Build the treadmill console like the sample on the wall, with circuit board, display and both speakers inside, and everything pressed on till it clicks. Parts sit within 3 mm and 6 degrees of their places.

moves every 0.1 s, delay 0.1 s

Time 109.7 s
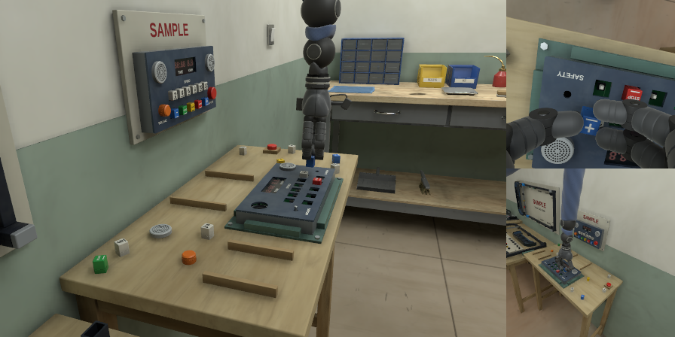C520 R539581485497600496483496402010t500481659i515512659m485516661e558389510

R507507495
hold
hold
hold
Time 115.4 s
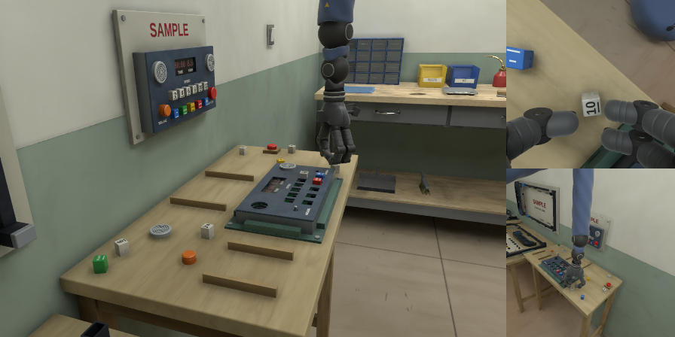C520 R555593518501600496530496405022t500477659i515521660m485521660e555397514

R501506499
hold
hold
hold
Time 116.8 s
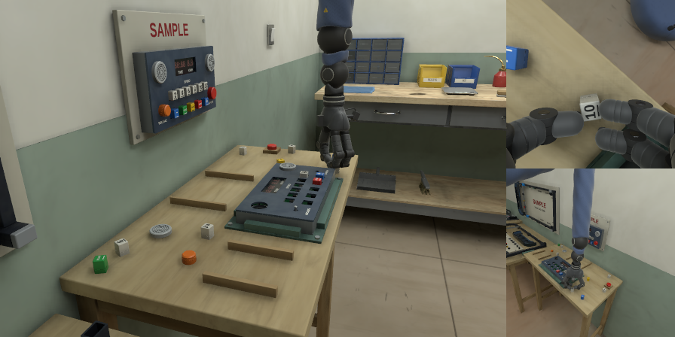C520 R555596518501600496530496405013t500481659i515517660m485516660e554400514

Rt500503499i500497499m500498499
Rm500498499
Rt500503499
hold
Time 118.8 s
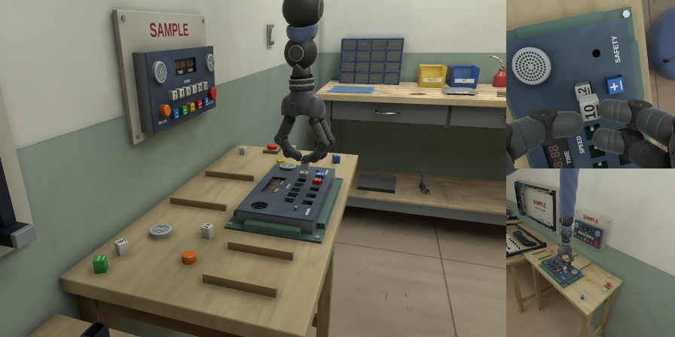C520 R527580479505600499586495449011t500481659i515516661m485513659e549388495

R497512495e488517499
R501505499e493510499
R502499500500500501500e497505501
R502498500
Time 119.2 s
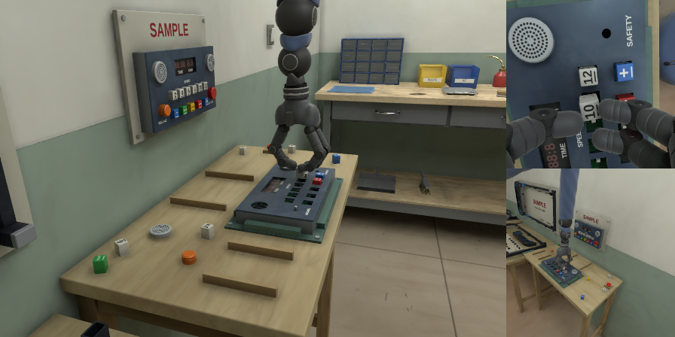C520 R526584477505600499587495451011t500481659i515516661m485512659e546391495

hold
hold
hold
R502498501
hold
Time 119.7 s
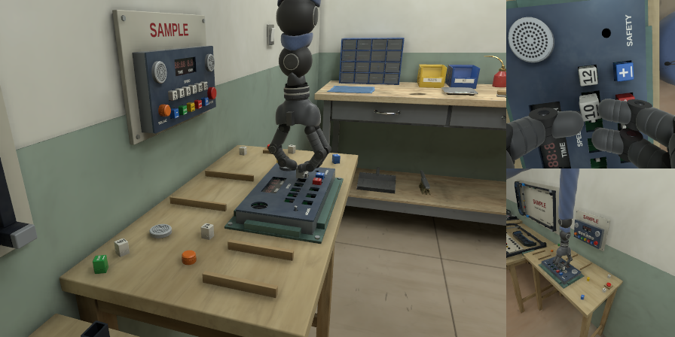C520 R526584477505600499587495451011t500481659i515516661m485512659e546391495

R502498501
hold
hold
R502500499500502500500
R503502499499504499500
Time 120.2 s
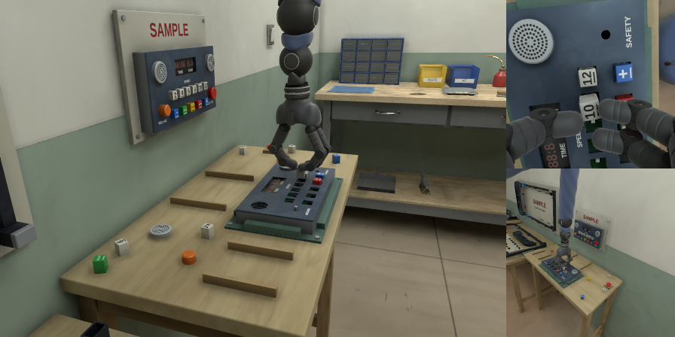C520 R526584477505600499587495451011t500481659i515516661m485512659e546391495

R502502499
R501501500
R502501500
R502502500
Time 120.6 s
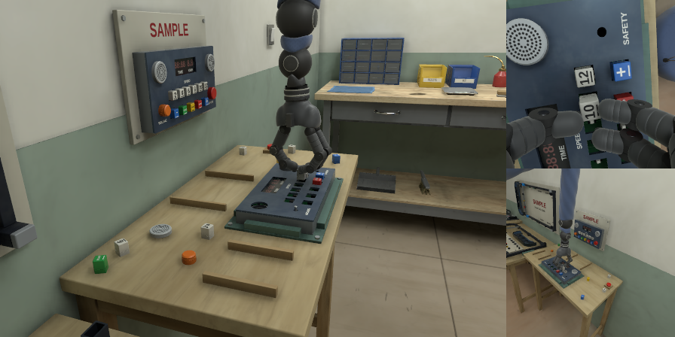C520 R526585477506600498585494448011t500481659i515516661m485512659e546393496

R501504500
R501505500
R501505500
R501505501
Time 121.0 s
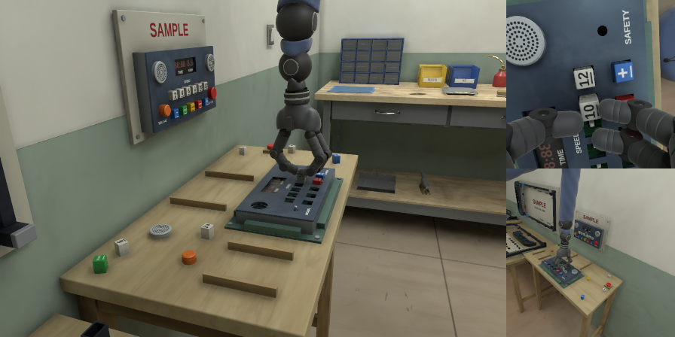C520 R526588477506600498585494448011t500481659i515516661m485512659e545395497

R502503501
R502500500
hold
hold
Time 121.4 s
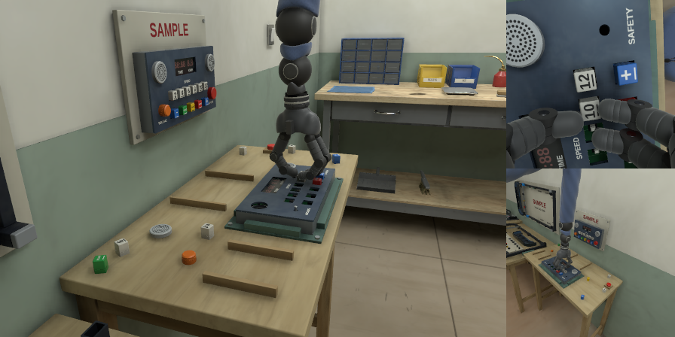C520 R526589477506600498585494448011t500481659i515516661m485512659e544396497

hold
hold
R501499500t500502499i500497498
Rt500499500i500499500
R502495500t500498500i500502500m500502500
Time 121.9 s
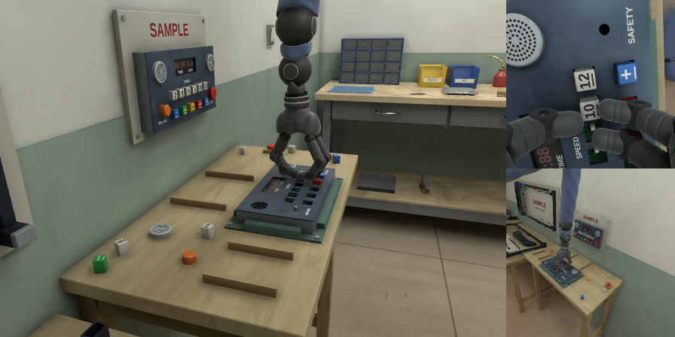C520 R526589477506600498585494448011t500481659i515516661m485512659e544396497

R504491500t500497500i500503500m500503500
R513491498496500494500t500495500i500506500m500508500
R520494497492500489500t500497500m500507501
R514501498494500492500m500506501
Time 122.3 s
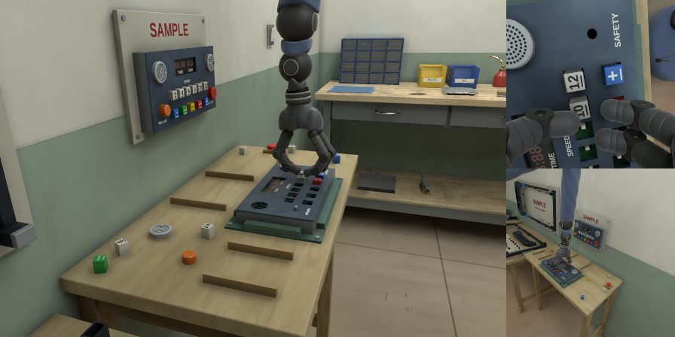C520 R531587476514599492584484449020t500477659i515521661m485518659e546394498

R506508499i500501499
R502510499
R502511499t500499501
Rt500498503
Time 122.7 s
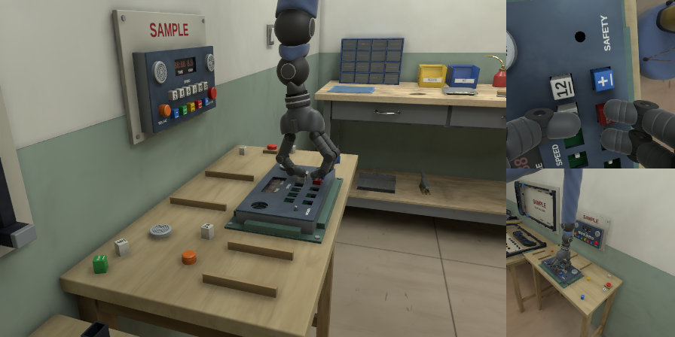C520 R532589476515598491584482449019t500480655i515522660m485521660e545397499

R504508498t500497505
Rt500496506
Rt500495507
R504506498t500490507i500505500m500505500
R504497498t500482509i500509500m500510500
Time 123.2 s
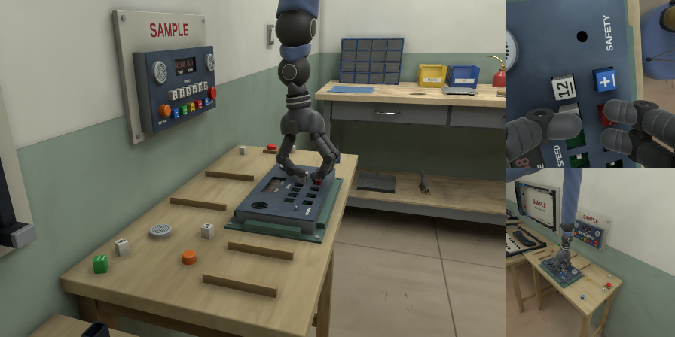C520 R532589476514599492584484449019t500480655i515522660m485521660e545397499

R503487501t500479509i500509500
R498475515499502499500t500481507
R495467530500503500500t500491500
R493474545501504501500t500504496
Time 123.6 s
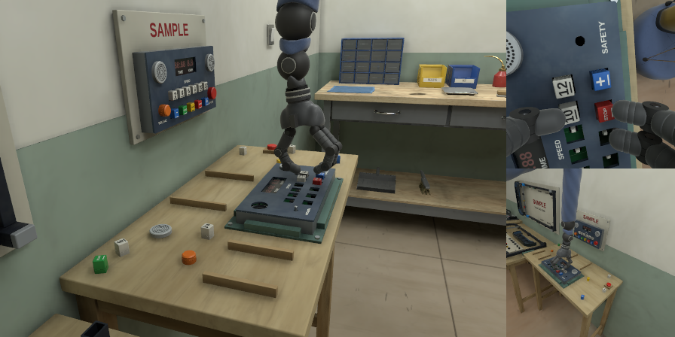C520 R531582480515598491583482447049t500459664i515531660m485531660e551388498

R492488556502505502500t500508495
R489496560503505502500t500508497
R488499561503506502500
R488500560503506503500
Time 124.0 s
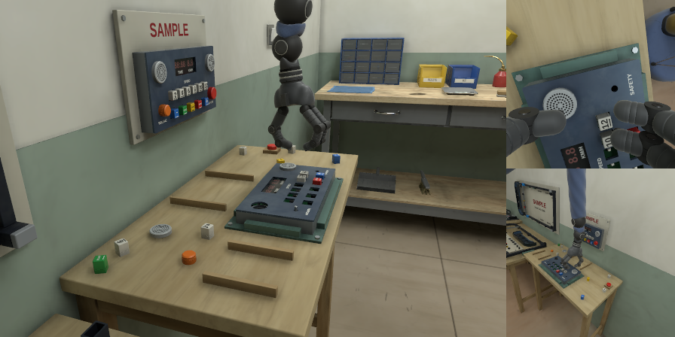C520 R527577505512599493579486441042t500466659i515531660m485531660e554386501

R489500560503505503500
R490499560503505503500
R490499561503506504500
R489499560503506504500
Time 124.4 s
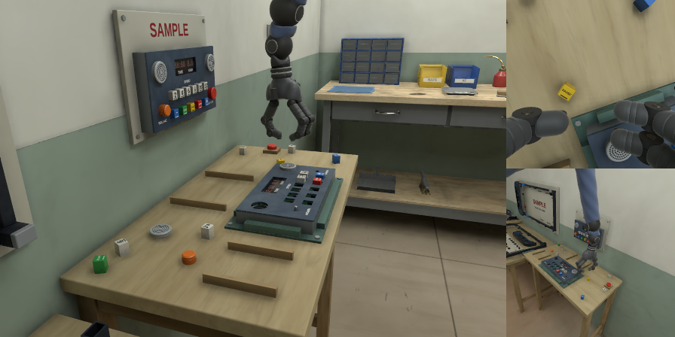C520 R521577532507600495574491434041t500467659i515531660m485531660e555390507

R489500560503506503500
R489502560502506503500
R489508557502505504500
R491521547503504503500
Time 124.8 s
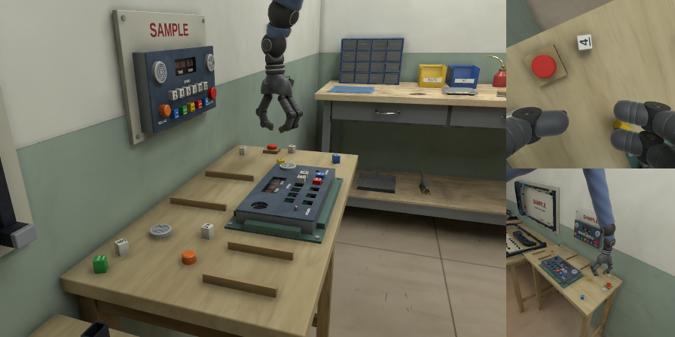C520 R516578560503600498568496427041t500467659i515531660m485531660e556398515

R494532534502503502500
R497532518502502502500
R499524506
R501511499
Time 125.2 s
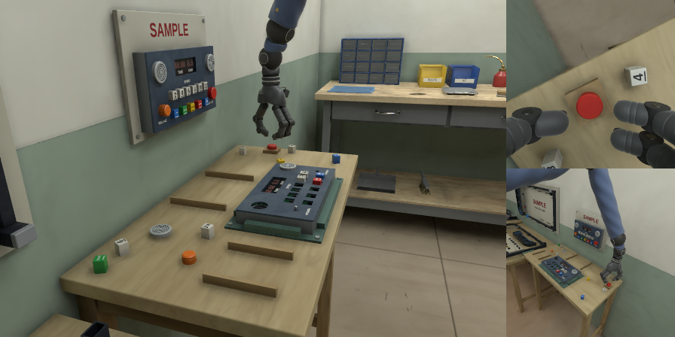C520 R513591573500600499565499424041t500467659i515531660m485531660e552412520

R501501498
hold
R501499499500500500500
hold
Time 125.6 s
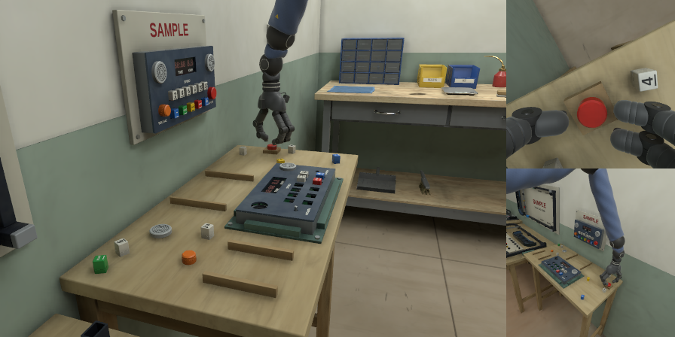C520 R513592573500600500565500424041t500467659i515531660m485531660e551412520

R500500499
R501503499
R502506498
R502507498
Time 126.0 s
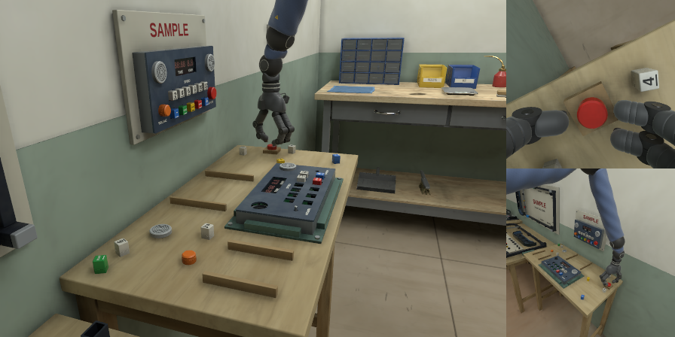C520 R513594573500600500565500424041t500467659i515531660m485531660e551414520

R501507499
hold
hold
hold
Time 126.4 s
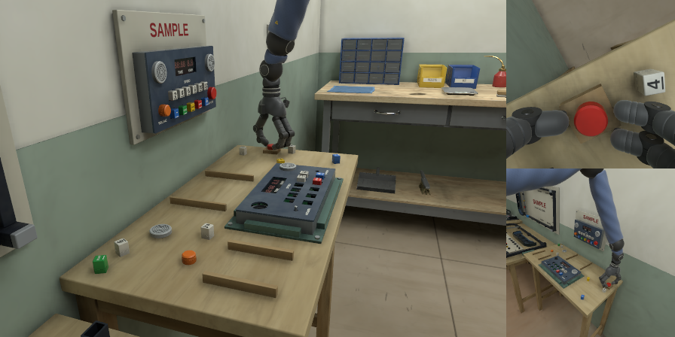C520 R513597573500600500565500424041t500467659i515531660m485531660e550416520

hold
hold
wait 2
R500499498
hold
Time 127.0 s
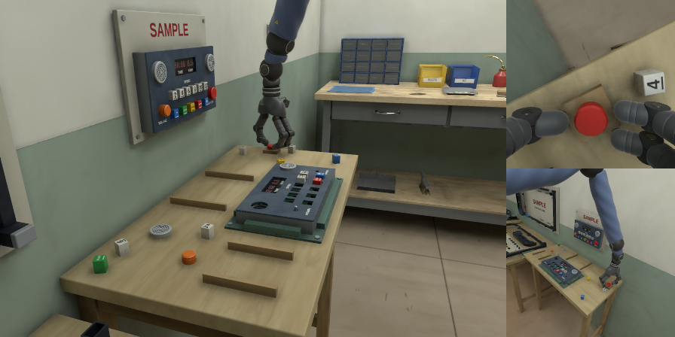C520 R513597573500600500565500424041t500467659i515531660m485531660e550416520

R501498499
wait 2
Rt500506500i500495500m500495500
hold
Ri500495500m500495500
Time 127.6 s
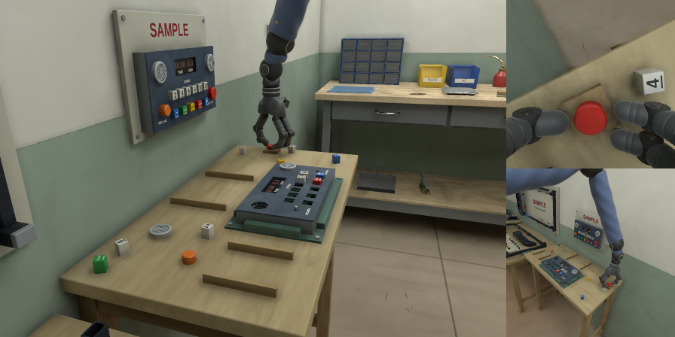C520 R513596573500600500565500424040t500468659i515531660m485530660e550416520

Rt500503500i500495500m500495500
Ri500495500m500495500
Rt500502500i500495500m500495500
Rt500503500i500495500m500495500
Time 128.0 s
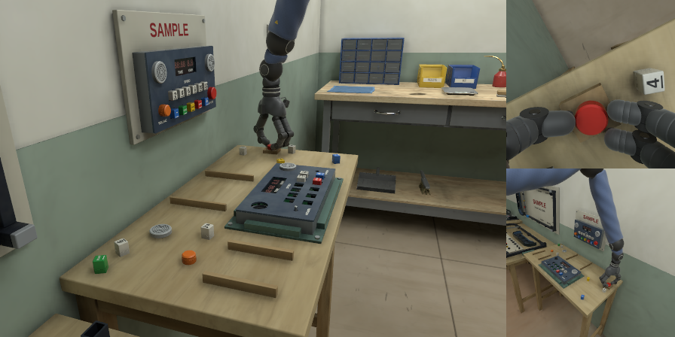C520 R513596573500600500565500424027t500474659i515523660m485523660e550416520

Rt500498500i500495500m500495500
Rt500499499i500499500m500499500
Rt500505497i500496498m500497498
Rt500511494i500494496m500494496
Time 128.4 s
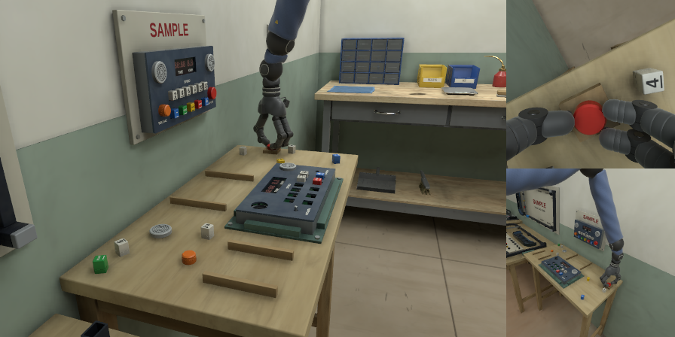C520 R513596573500600500565500424025t500473659i515521660m485520660e550416520

Rt500514493i500490495m500491495
Rt500513494
Rt500514495i500488495m500489495
Rt500514494
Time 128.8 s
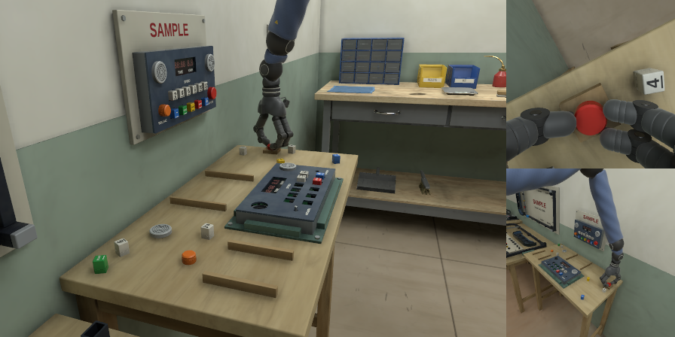C520 R513596573500600500565500424024t500475658i515521660m485520660e550416520

Ri500488494
hold
R501496499
R501490499
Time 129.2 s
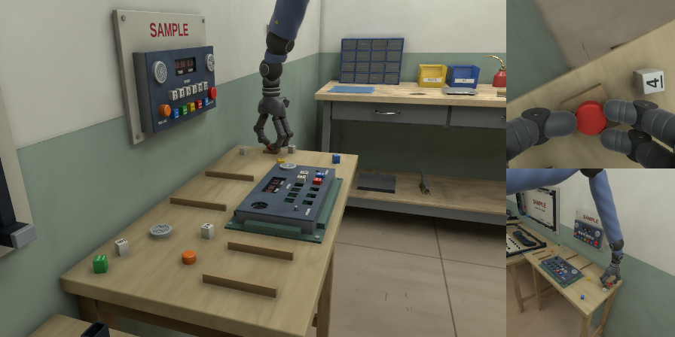C520 R513596573500600500565500424023t500475658i515521661m485521660e550415520

R501482498
R502476495
R507474484500498500500
R513476468500497500500
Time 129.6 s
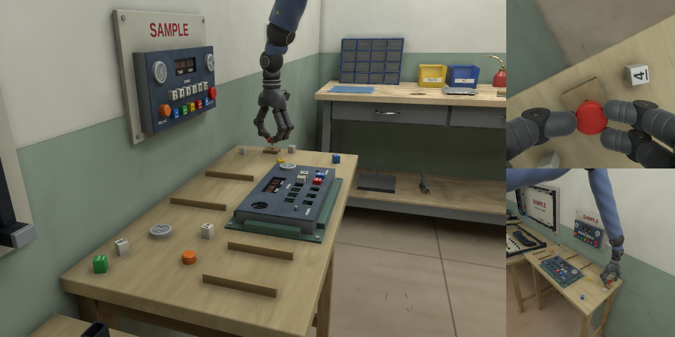C520 R515587569500600500566500425023t500475658i515521661m485521660e553406518

R517483454500496500500
R518491446500495500500
R519496444499494499500
R520498443499494499500
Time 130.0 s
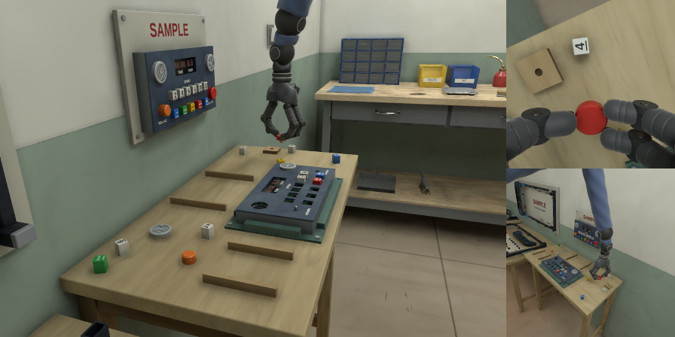C520 R522583547500600500572500430023t500475658i515521661m485521660e555395512

R520498444500495500500
R521498443499495500500
R521498443499494499500
R520497443499494500500e494497488
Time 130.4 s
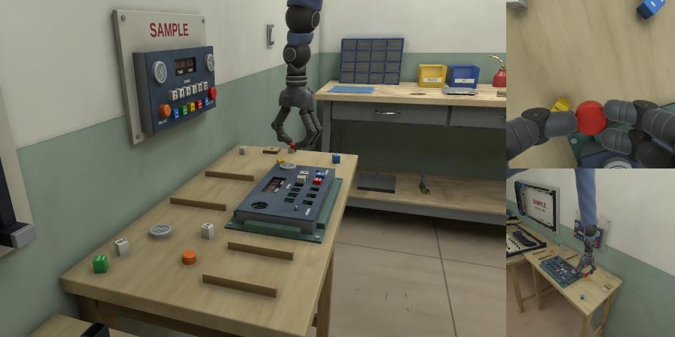C520 R531583521500600500577500437023t500475658i515521661m485521660e556389506

R520499445499495500500t500513494i500487493m500488493e494499490
R519500449500495499500
R515502458500496499500
R511504471499497500500
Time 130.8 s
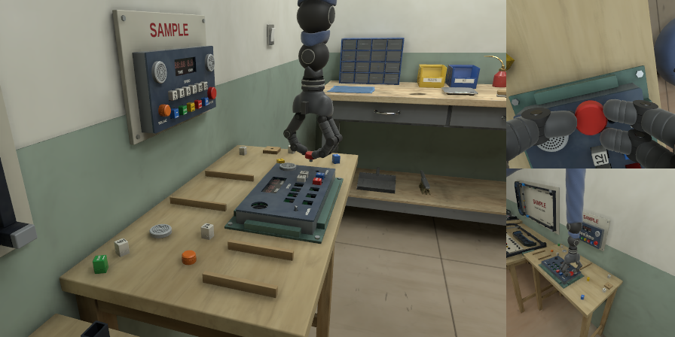C520 R538583499500600501582501443023t500475659i515521661m485521660e554388502

R507505485
R503502495
hold
hold
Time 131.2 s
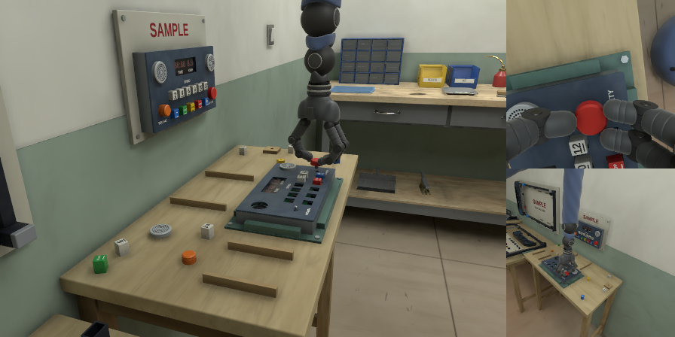C520 R539585495500600500583500444023t500475659i515521661m485521660e553389503

hold
hold
R502499500
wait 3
R502501501501500500500
R502503501502500501500
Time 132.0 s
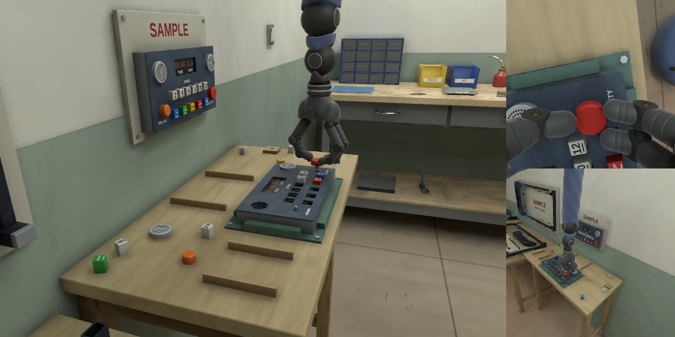C520 R540585495500600500583500444023t500475659i515521661m485521660e552390502

R502504500
R502504500
R501506500
R501507500
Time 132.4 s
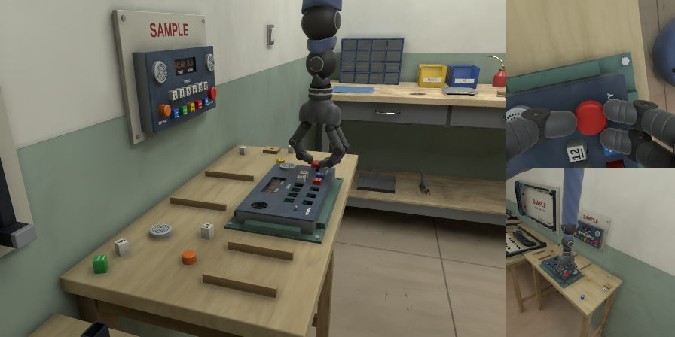C520 R540588495499600501583501444023t500475658i515521661m485521660e551392503

R501509500
R501510500
R501511500t500513495
R501514500t500514494i500488495m500488496
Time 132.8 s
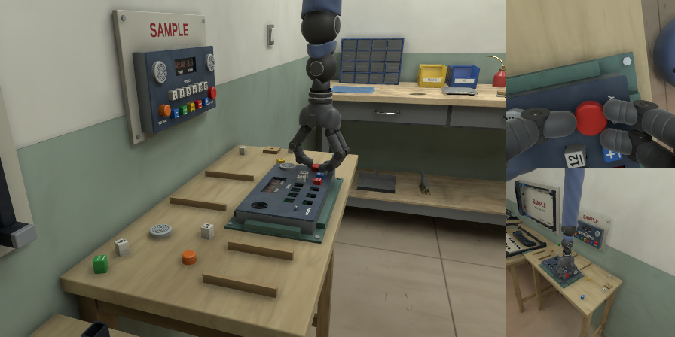C520 R540590495499600502583502444024t500475658i515521660m485520659e549395504

R501510500
hold
hold
R501503500t500507498i500494498m500494498
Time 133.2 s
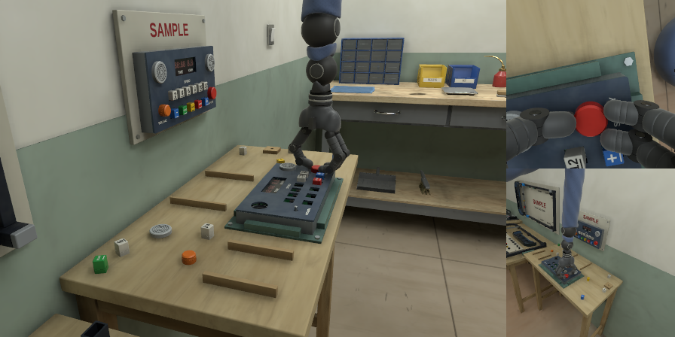C520 R540591495499600502583502444024t500475657i515522659m485521659e549396504

R501497500t500500501i500499500m500499500
R501496500t500498500i500501500m500501500
R502496500t500496500i500503499m500503499
R502490500t500495500i500504499m500504499
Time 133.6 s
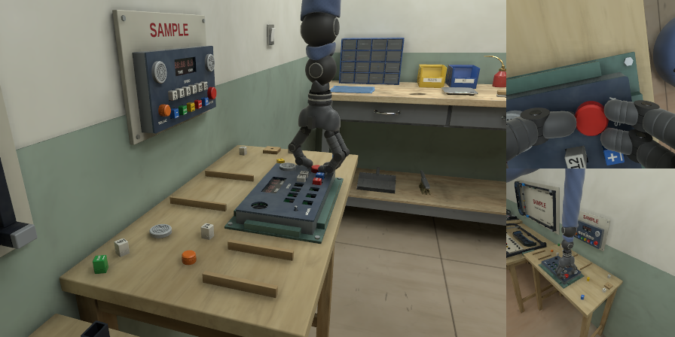C520 R540590495499600501583501444026t500474657i515522660m485522660e550395504

R502485500t500496500i500506500m500507500
R502483500t500498501
R502484500t500499501i500504501
R500490500
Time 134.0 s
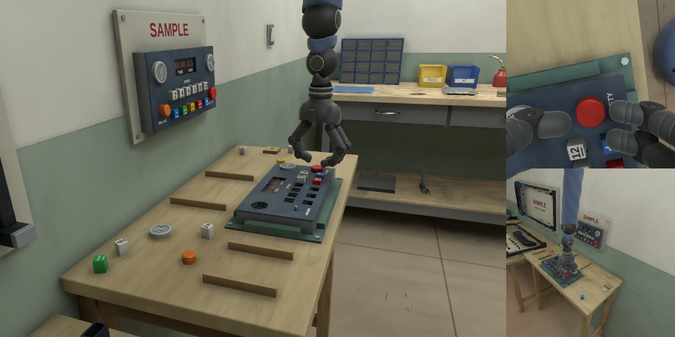C520 R540584495499600502583502444036t500470658i515528659m485528660e553388502

Rm500501500
hold
hold
R505495506500498500500t500505500i500496500m500496500
